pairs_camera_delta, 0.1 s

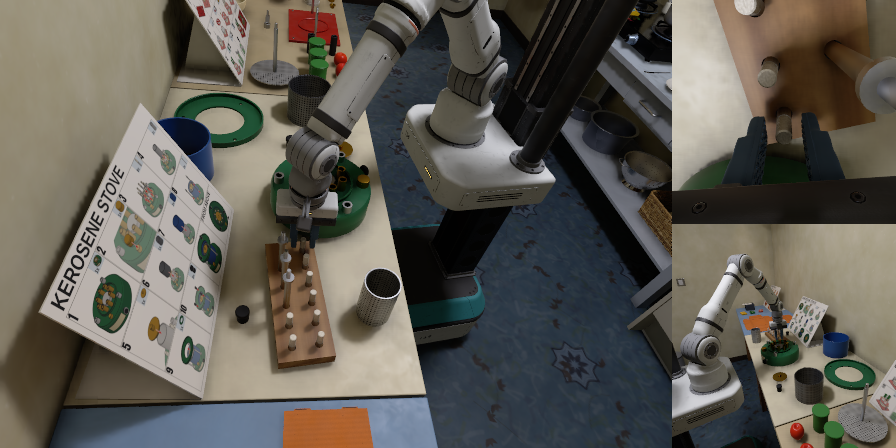R -66 34 867, -12 67 73, -99 -5 -12, 26. Base. Camera 722, 13 -67 -73

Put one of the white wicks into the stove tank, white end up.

position x=+0 y=+0 z=-1 rotation rx=+0.0 ry=-0.1 rz=+0.0 grip=-26
